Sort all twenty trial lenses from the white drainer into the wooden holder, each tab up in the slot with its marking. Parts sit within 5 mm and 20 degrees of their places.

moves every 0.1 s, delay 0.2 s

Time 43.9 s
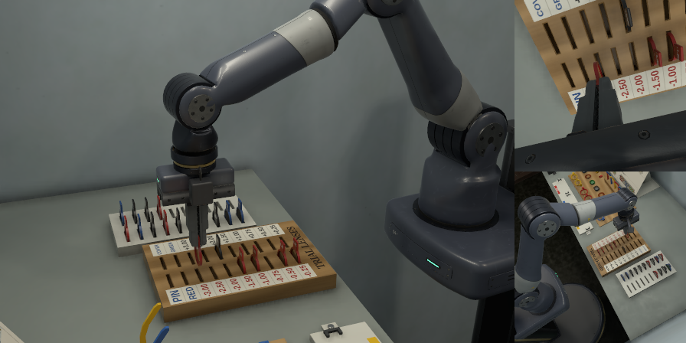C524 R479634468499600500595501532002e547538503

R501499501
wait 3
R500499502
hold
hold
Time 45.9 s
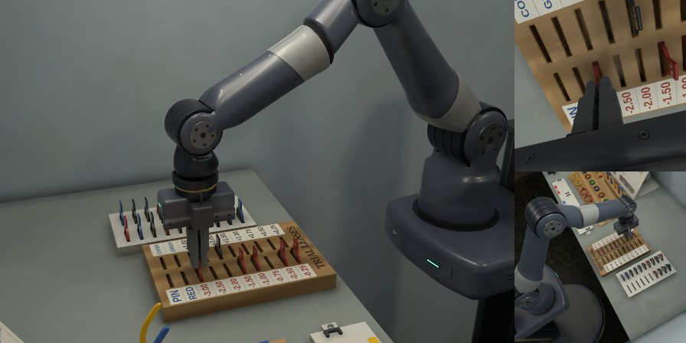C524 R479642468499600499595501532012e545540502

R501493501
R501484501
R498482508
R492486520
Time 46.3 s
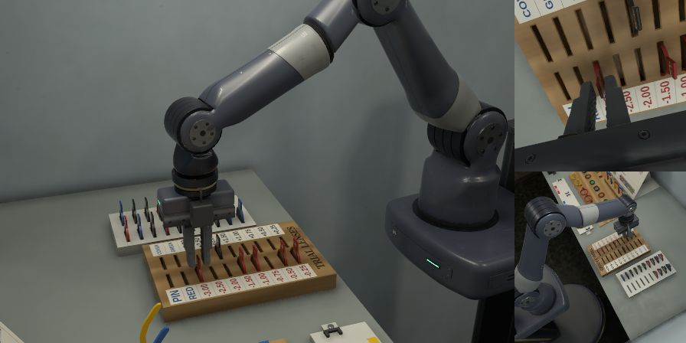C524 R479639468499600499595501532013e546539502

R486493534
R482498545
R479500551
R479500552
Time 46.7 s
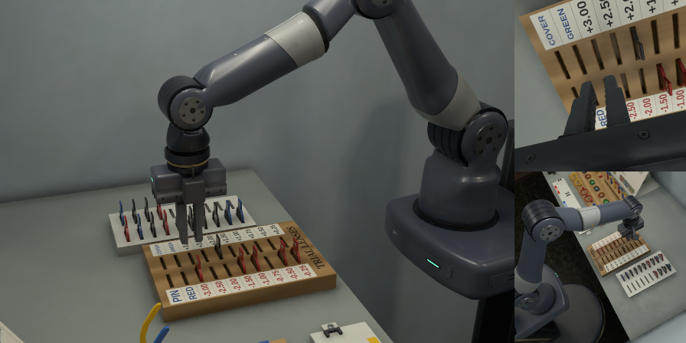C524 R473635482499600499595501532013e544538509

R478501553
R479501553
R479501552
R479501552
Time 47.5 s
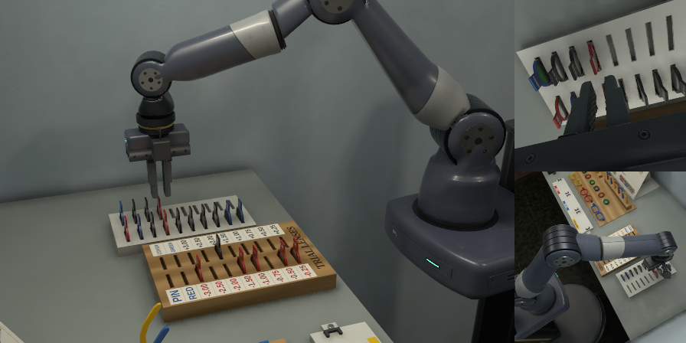C524 R456637523499600499595501532013e534545527

R500500501
hold
hold
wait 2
R501499499
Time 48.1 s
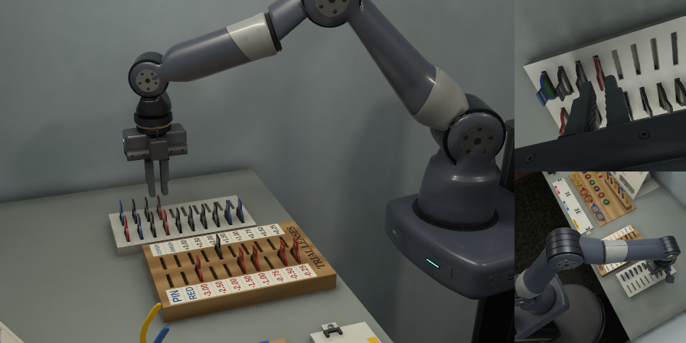C524 R455638524499600500595501532013e533545527

hold
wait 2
R501506501
R501513501
R501513501
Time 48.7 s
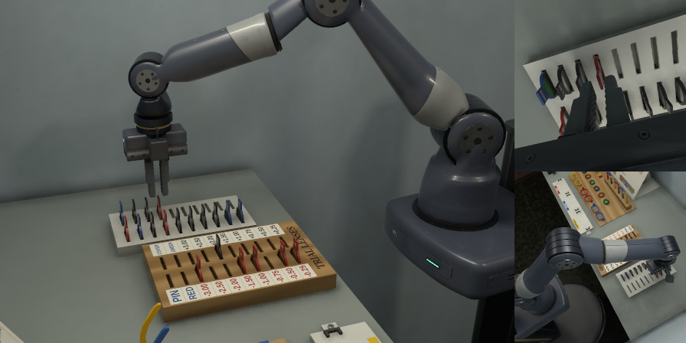C524 R455639524499600500595501532013e533546527

R501507500
hold
hold
R501499500500500500487
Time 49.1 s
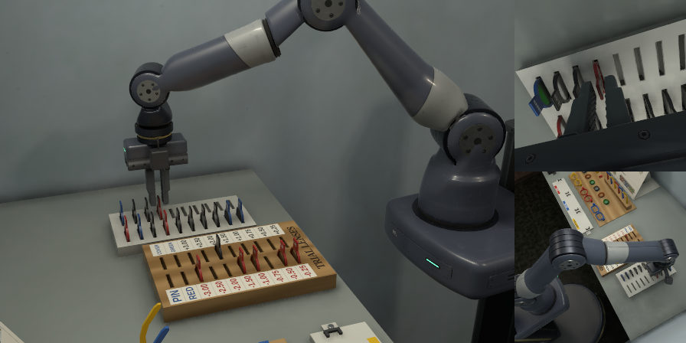C524 R455643524499600500595501532013e532547527

hold
hold
hold
R501497501
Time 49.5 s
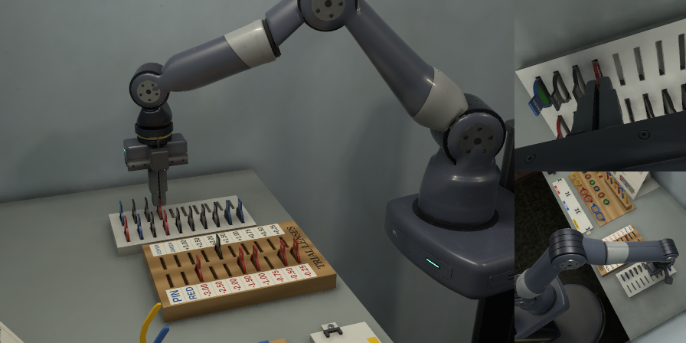C524 R455643524499600500595501532002e532547527

R501489501
R501478500
R501469499
R504465497
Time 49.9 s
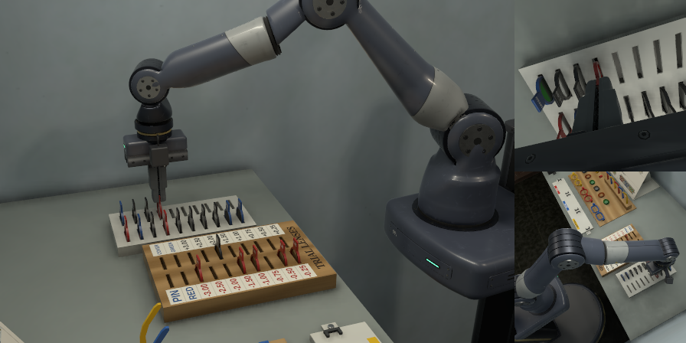C524 R455638524499600500595501532002e533545527

R515470488
R526478478
R533489472
R535496470
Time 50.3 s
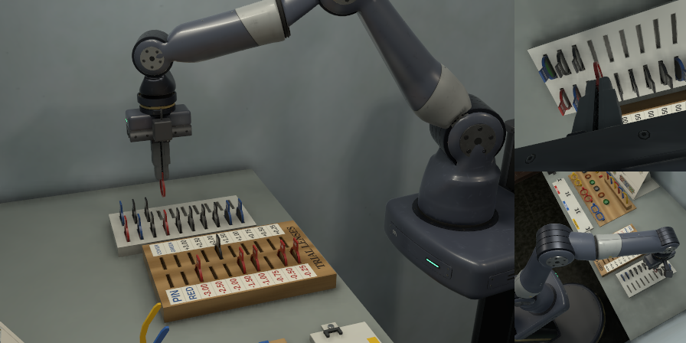C524 R461626519499600500595501532002e541538525

R536499469
R536499469500500500500
R536499470
R536499470
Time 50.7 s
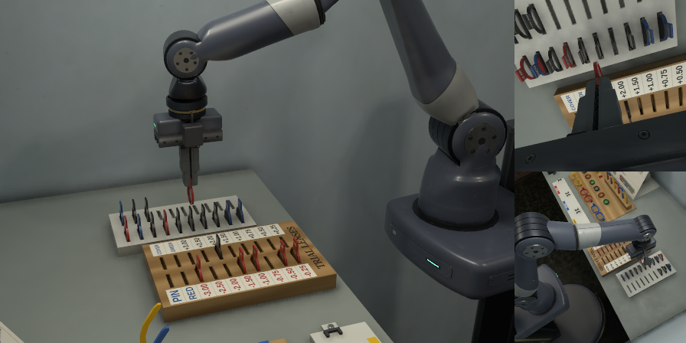C524 R476625505499600500595501532002e552530520

R536499469
R535499470
R536499470
R535500470
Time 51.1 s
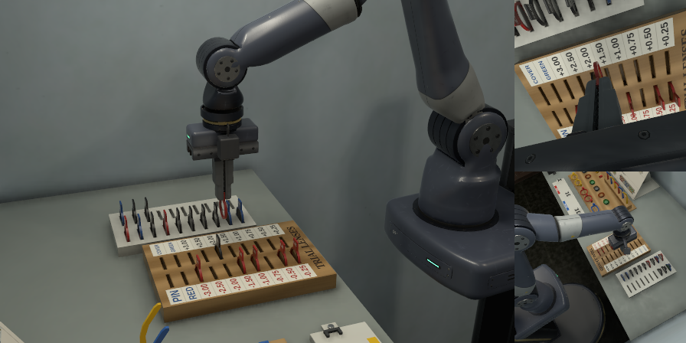C524 R492625492498600500595501532002e562525516

R532505473
R527512477
R518521486
R509527494
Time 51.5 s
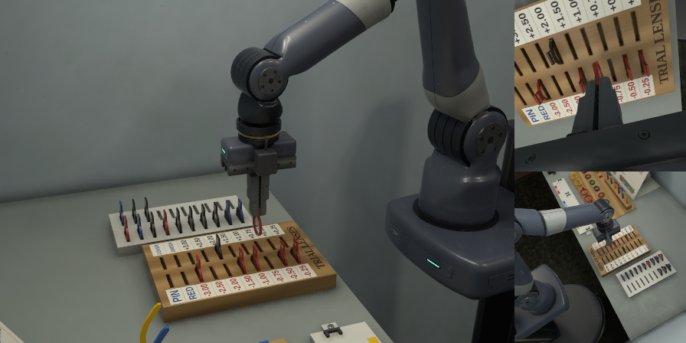C524 R506627480499600500595501532002e569523513

R503519499
hold
hold
hold
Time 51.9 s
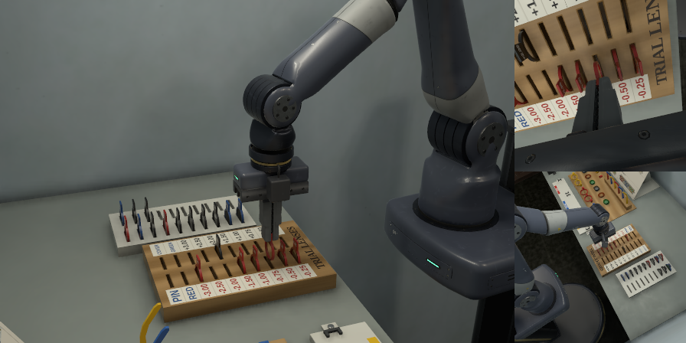C524 R508635478499600500595501532002e567524511

hold
hold
R499500501
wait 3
R500507500
R500513500
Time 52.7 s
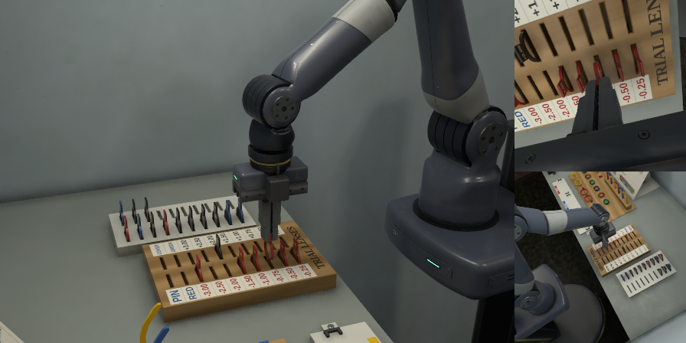C524 R508635478499600500595501532002e566525511

R501515500
R501512501
R501507501
hold
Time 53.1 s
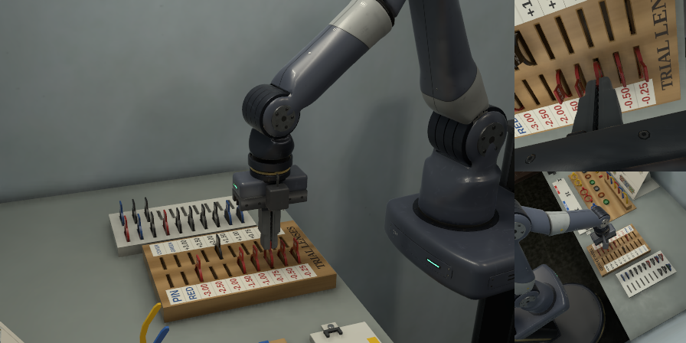C524 R508641478499600500595501532002e563526509

hold
R500499500500500500511
hold
R500500501
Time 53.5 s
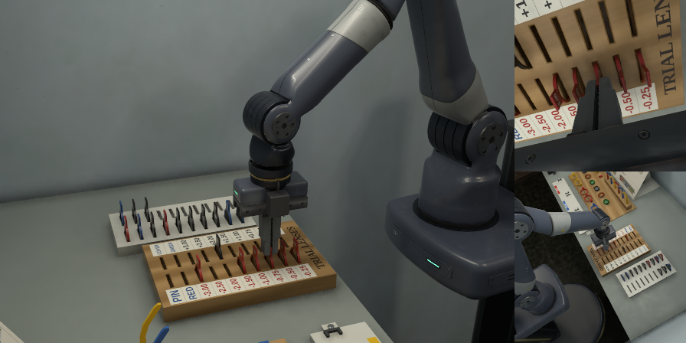C524 R508642478499600500595501532006e563526509

hold
R501498501
R501490501
R498482502
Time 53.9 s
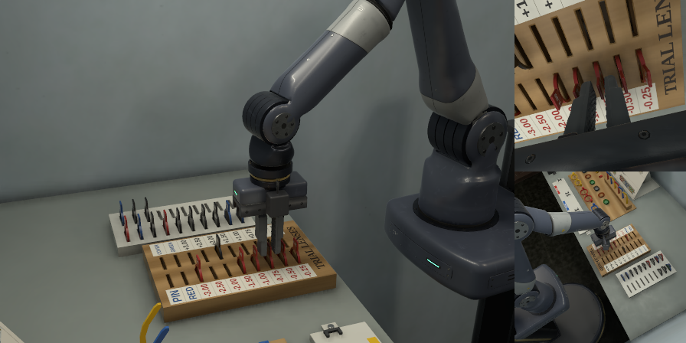C524 R507642478499600500595501532013e563526509

R488483509
R477489518
R466495527
R459499533
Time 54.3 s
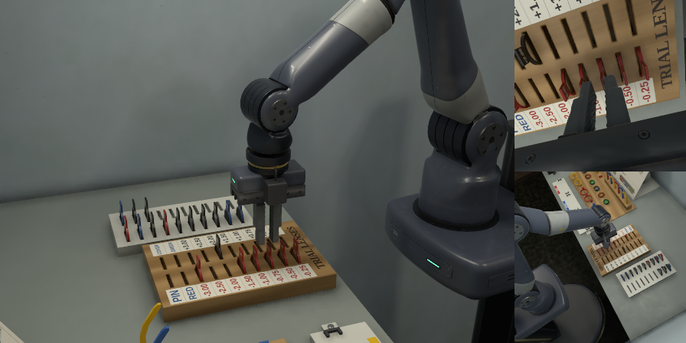C524 R504636480499600500595501532013e563526512

R456501535
R456501534
R456500534
R456501535
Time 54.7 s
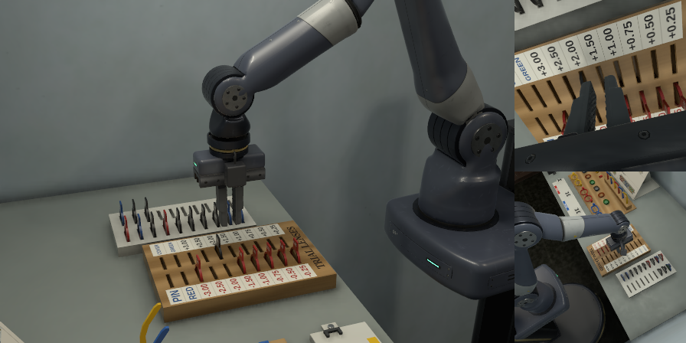C524 R486635494499600500595501532013e552531516

R456501535
R456501535
R457501534
R459501532
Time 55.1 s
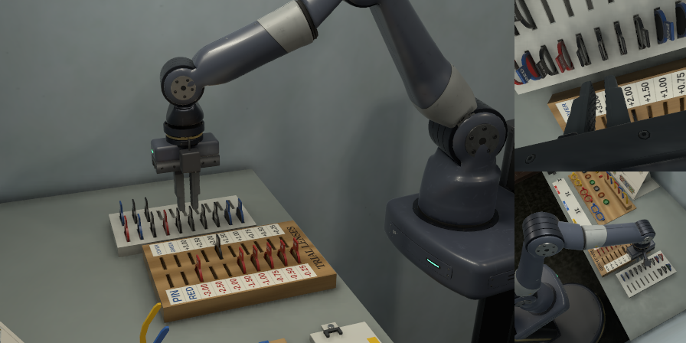C524 R466636509499600500595501532013e539540522

R469504524
R481506516
R492504507
hold
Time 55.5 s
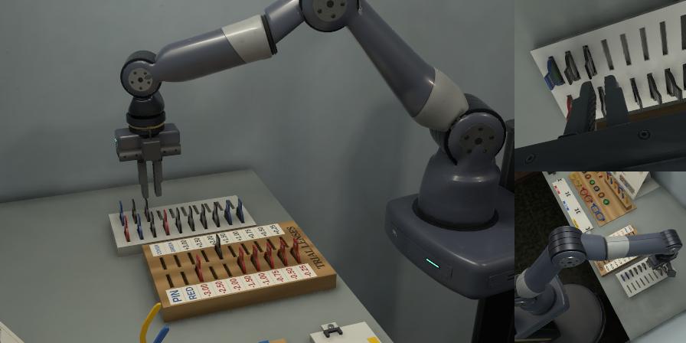C524 R451637521500600500595501532013e530550526

hold
hold
hold
hold
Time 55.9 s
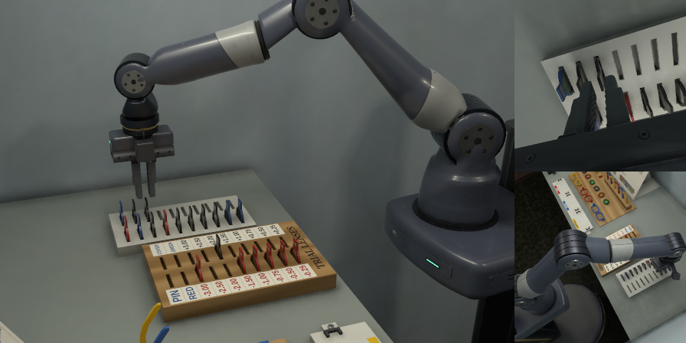C524 R449638522499600500595501532013e529550526

R502499499
hold
R501499500
hold
hold
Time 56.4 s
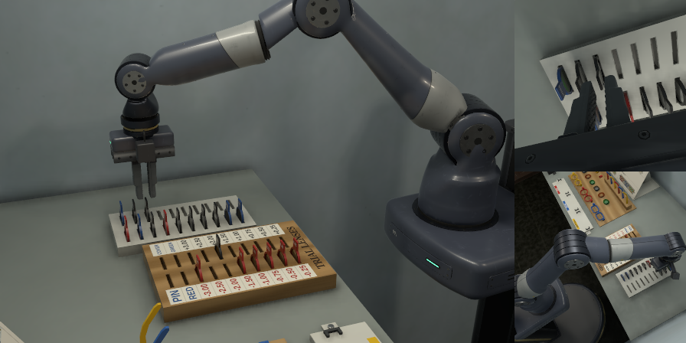C524 R450638522499600500595501532013e529550526

R501506501
R501513501
R501512500
R501507500
hold
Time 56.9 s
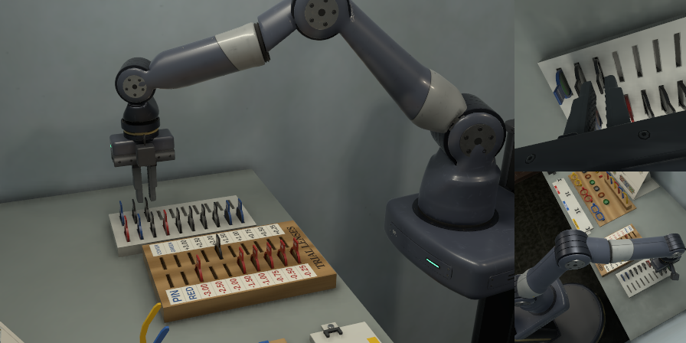C524 R450642522499600500595501532013e528551526

hold
R501499500500500500487
hold
hold
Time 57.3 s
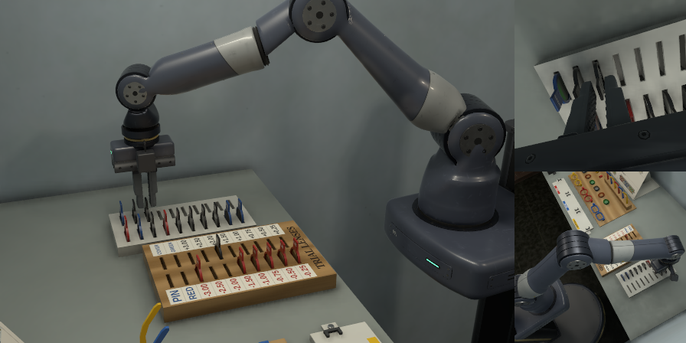C524 R450643522499600500595501532012e528552526

hold
R501497501
R501488501
R501478500
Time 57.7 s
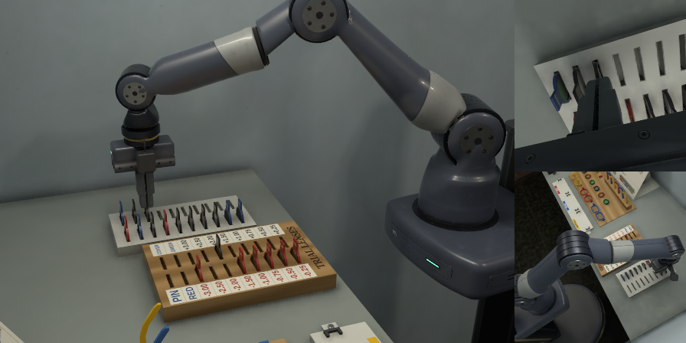C524 R450643522499600500595501532002e528552526

R502469499
R505465498
R517470492
R531478485
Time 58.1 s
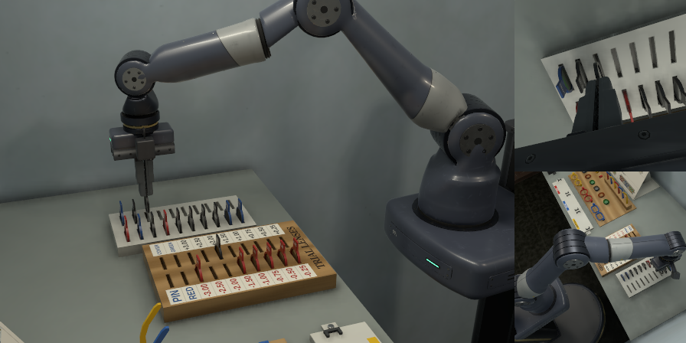C524 R450632522499600500595501532002e532547526

R543487480
R547495477
R550499476
R550499476
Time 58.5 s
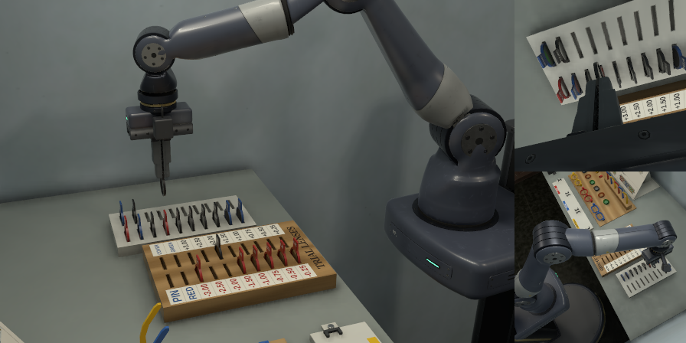C524 R464625515499600500595501532002e545535523

R549499477
R549499476
R550499476
R548500477
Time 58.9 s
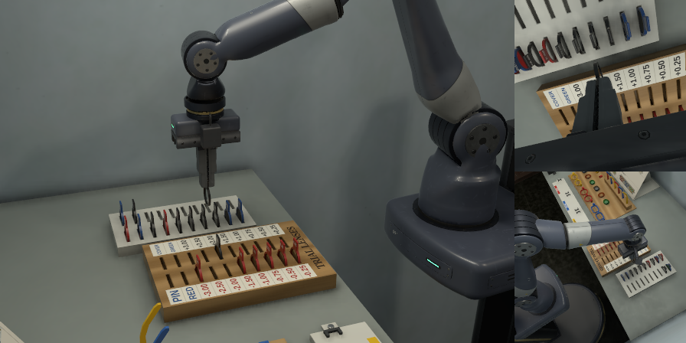C524 R486625504498600500595501532002e561525520

R542505480
R534511484
R521521490
R509527496
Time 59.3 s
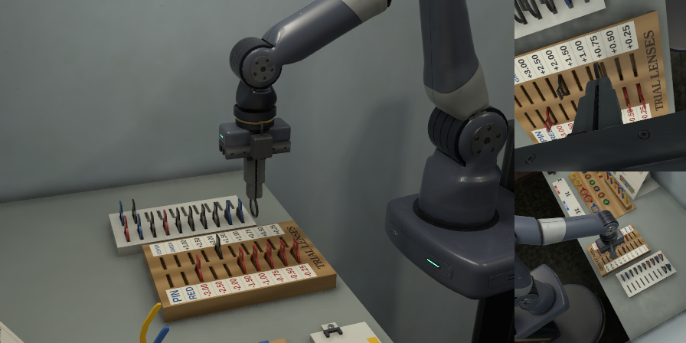C524 R505626495498600500595501532002e572521519

R503519499
R501506500
hold
hold
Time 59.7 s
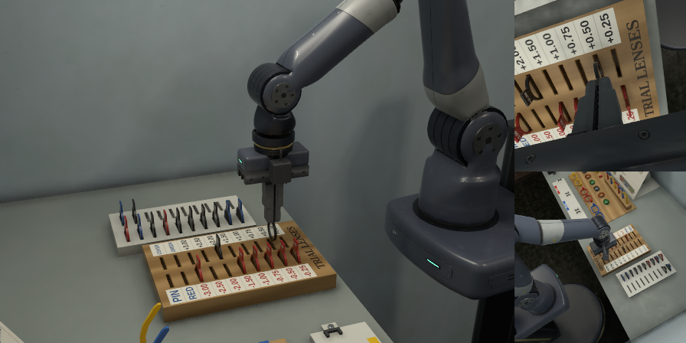C524 R509635493499600500595501532002e570522517

hold
hold
R499500501
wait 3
R500507501
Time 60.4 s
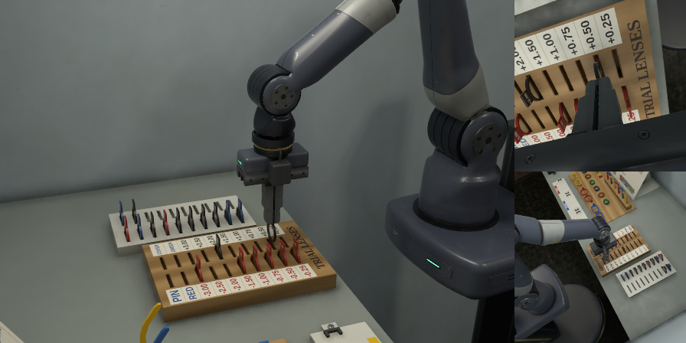C524 R509635493499600500595501532002e569522517

R500514501
R500515501
R500512501
R501506501
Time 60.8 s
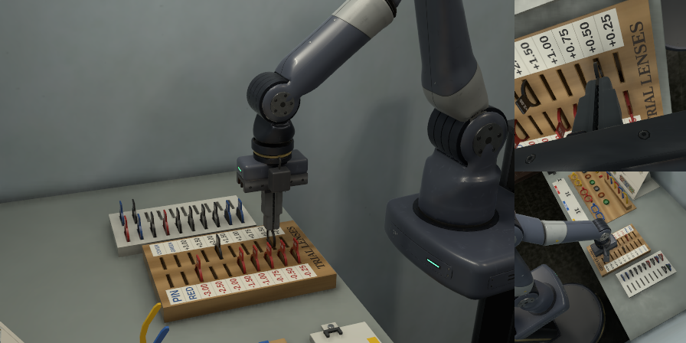C524 R509640493499600500595501532002e566524516

hold
hold
R500500500
R500500500499500500511
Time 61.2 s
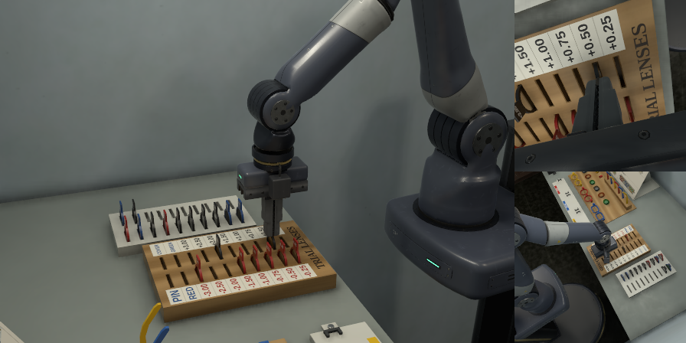C524 R509642493499600500595501532002e565524516

hold
hold
hold
R500498501
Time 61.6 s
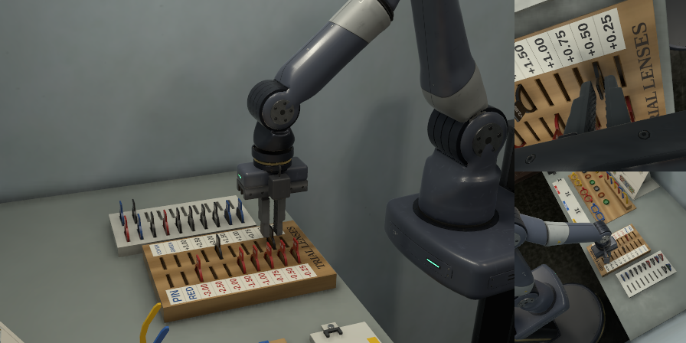C524 R509642493499600499595501532013e565524516

R500490501
R498482502
R487482506
R474489512
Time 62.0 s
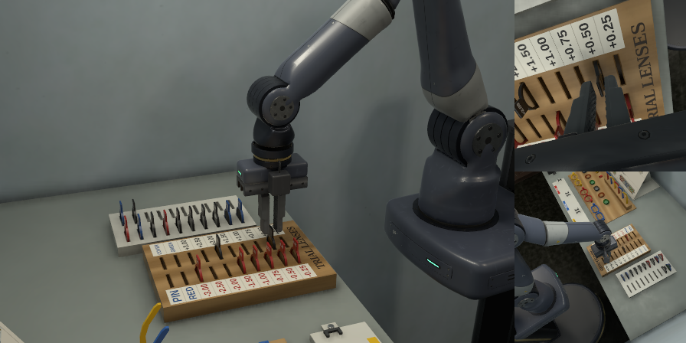C524 R508638493499600499595501532013e568523517

R461496517
R454500520
R451501521
R451501521
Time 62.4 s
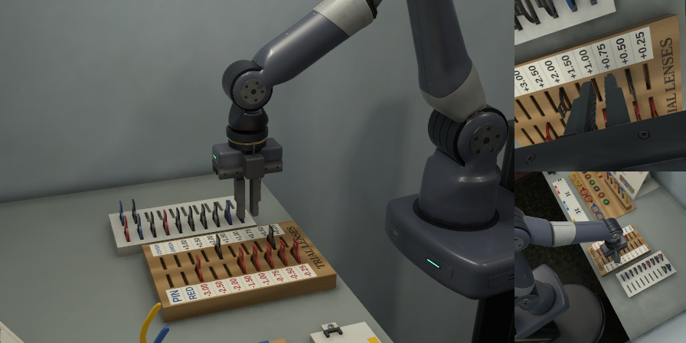C524 R493635500499600499595501532013e559527518

R451501522
R451501521
R450501522
R452501521
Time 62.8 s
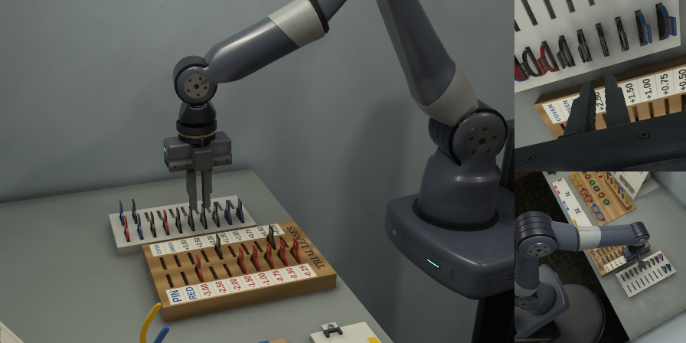C524 R471635509500600499595501532013e544536521

R451500521
R453501521
R466504516
R479506509
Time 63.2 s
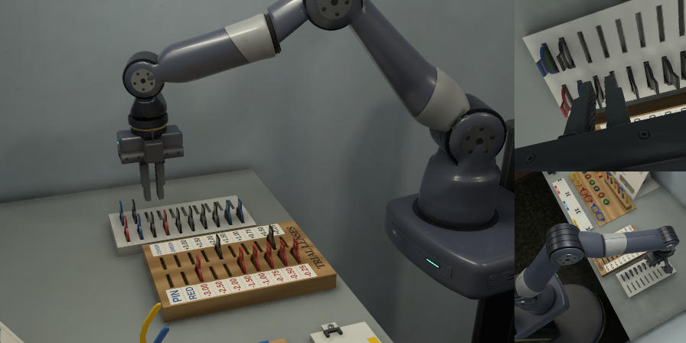C524 R450636518500600499595501532013e530550525

R491504504
hold
hold
hold
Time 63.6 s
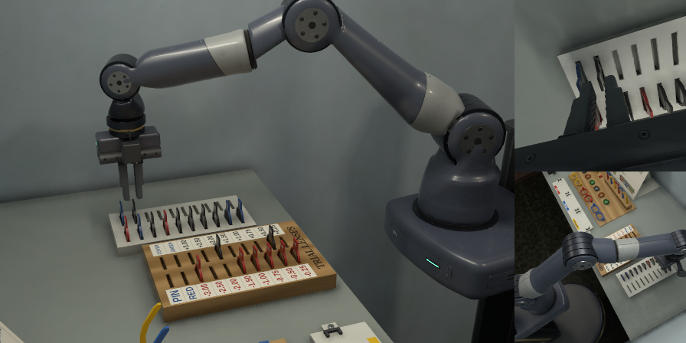C524 R444638521499600499595501532013e525556526

hold
hold
R501499499
hold
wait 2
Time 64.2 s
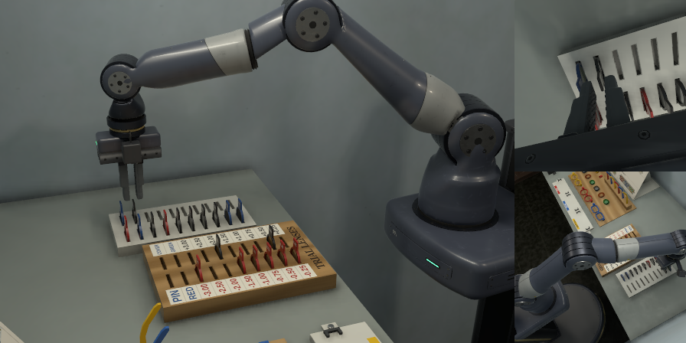C524 R444638520499600499595501532013e525555526

R501506500501500500500
R501513500
R501512500
R501506501
hold
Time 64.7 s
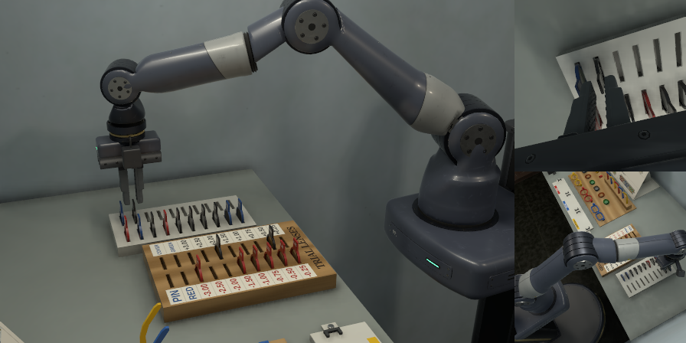C524 R444642520499600500595501532013e524557525

R501500500
R501499500500501500487
hold
hold
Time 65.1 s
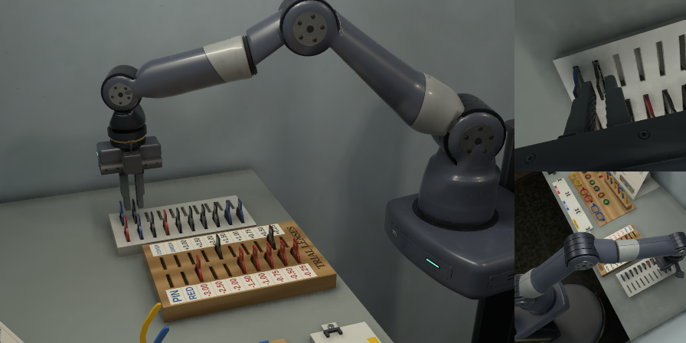C524 R444643520499600500595501532013e524557525

hold
R501498500
R501489500
R501477500
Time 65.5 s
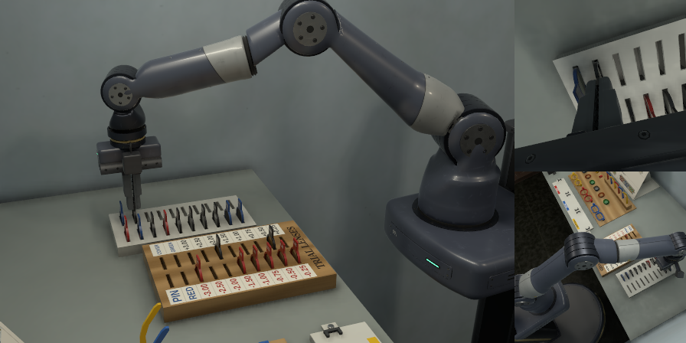C524 R444643520499600500595500532002e524557525

R502468500
R505466498
R517470491
R530478483
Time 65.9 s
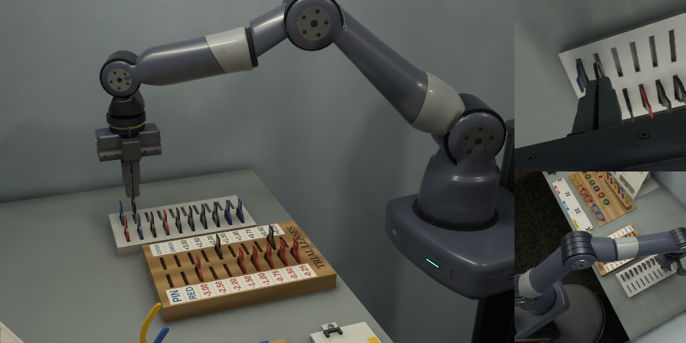C524 R445631520499600500595501532002e527553525

R539487478
R543495476
R543499475
R544499475
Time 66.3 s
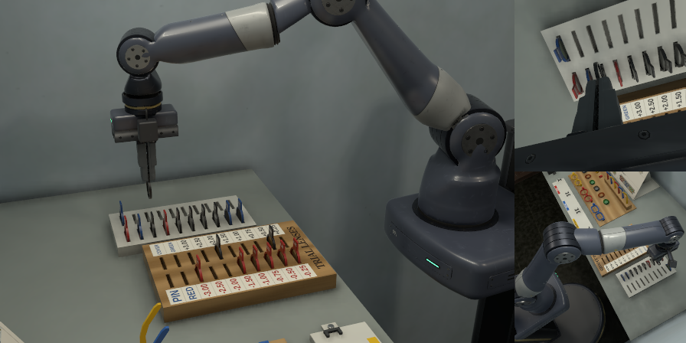C524 R458625512499600500595501532002e540539522

R544499476
R544499475
R543499475
R543500476499499500500
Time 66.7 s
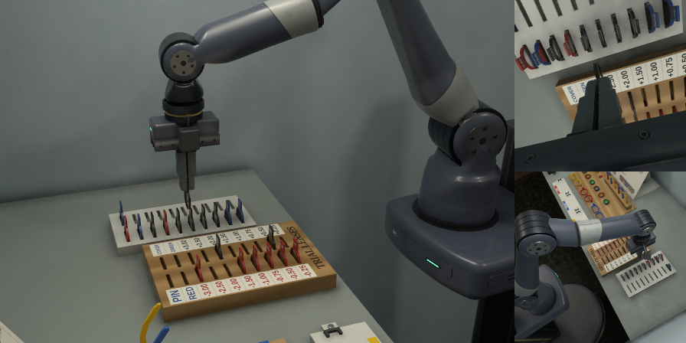C524 R476625501499600500595501532002e553530518

R539504479
R532511483
R520521489
R509526495
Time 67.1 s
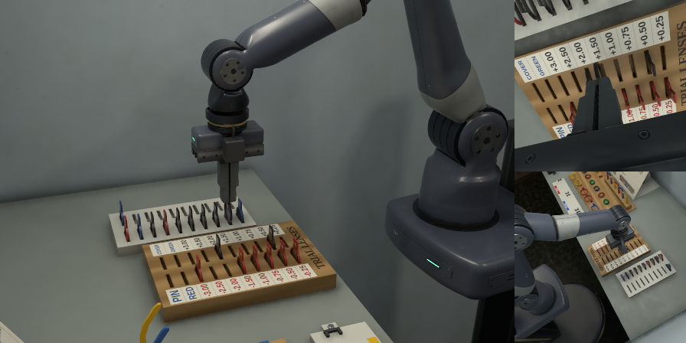C524 R494626491498600500595502532002e563525516

R503519499
hold
hold
hold
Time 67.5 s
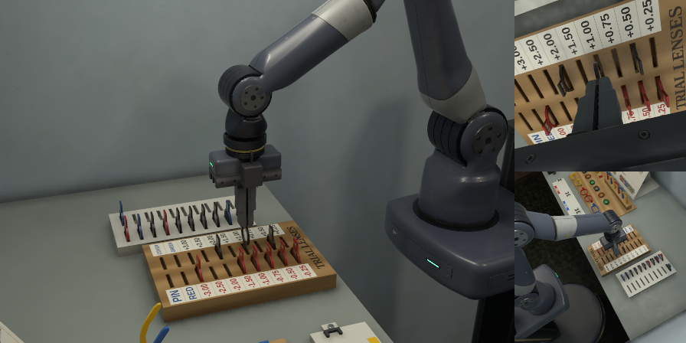C524 R498635489499600499595501532002e561526514

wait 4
R500500501
hold
hold
hold
R500507500
R500514500
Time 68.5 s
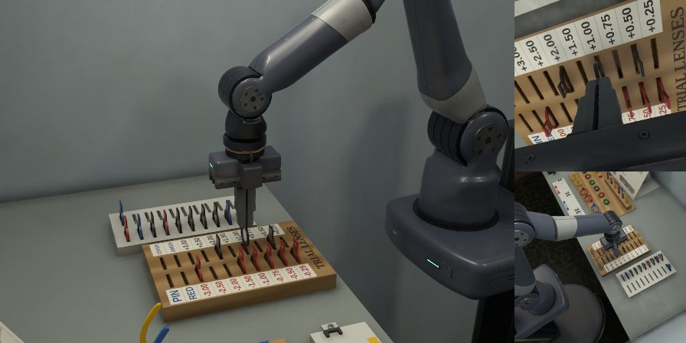C524 R497635489499600499595501532002e561526514

R501515501
R501513501
R501507501
hold
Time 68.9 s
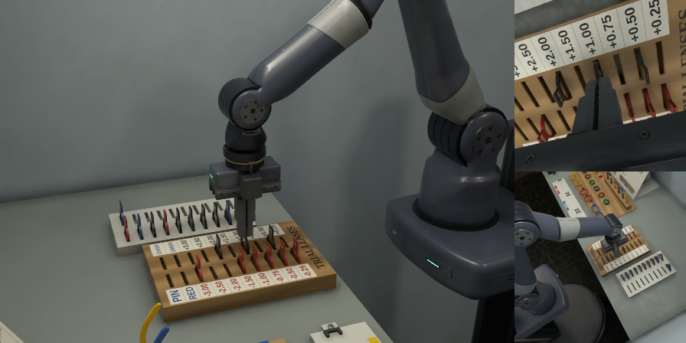C524 R497641489499600499595501532002e558528513

hold
hold
R500499501500500500511
hold
hold
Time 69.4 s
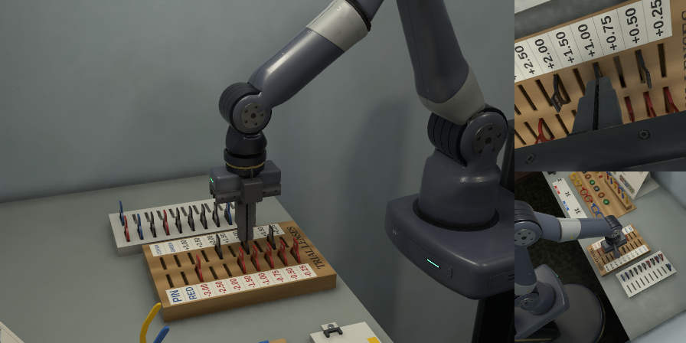C524 R497642489499600499595501532002e558528513

R501500500
R501495500
R500485500
R493481504
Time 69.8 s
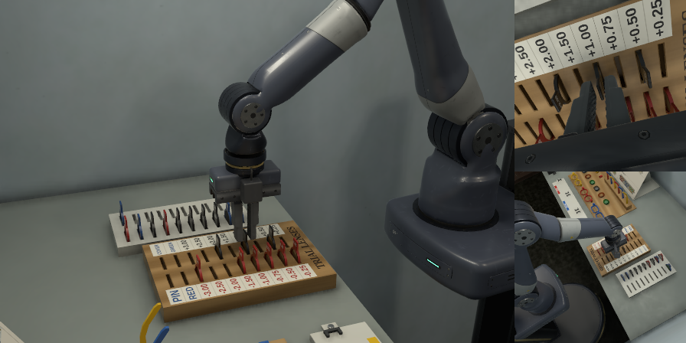C524 R497641489499600499595501532013e558528513

R481485510
R469493516
R460498520
R457500522
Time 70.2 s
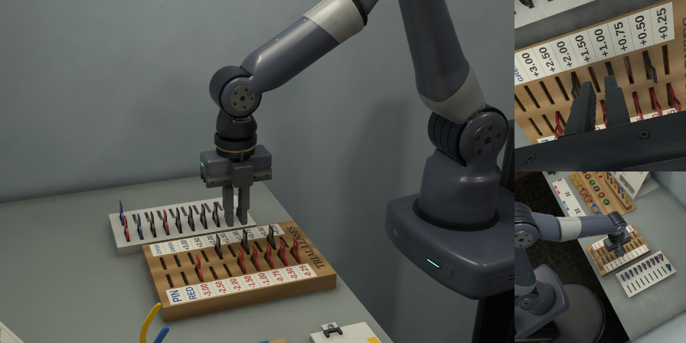C524 R487635494499600499595501532013e556528515

R456501523
R456501523
R457501522
R456501523
